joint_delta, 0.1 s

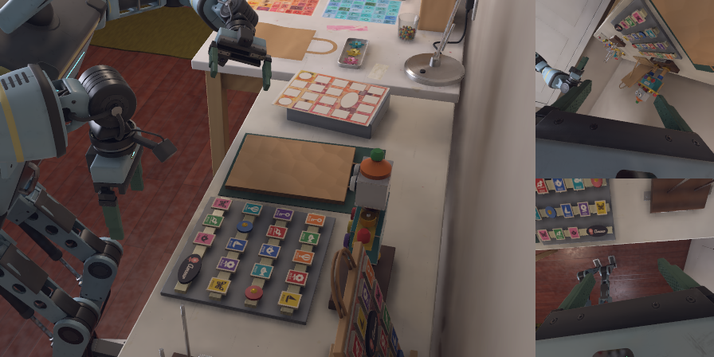R joints 19 119 25 116 122 -88 35, 391 -382 247, 0 0 -100, 0 -100 0, 110. L joints 107 57 -77 111 -40 35 -36, 509 91 222, 14 -96 -25, 91 23 -35, 110. Torso joints 388. Base. Camera 710 -1172 951, -9 78 -62, 99 11 -1

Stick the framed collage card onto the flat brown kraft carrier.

R502501500500500499500500 L440585517540535394615500 T499 B500500500
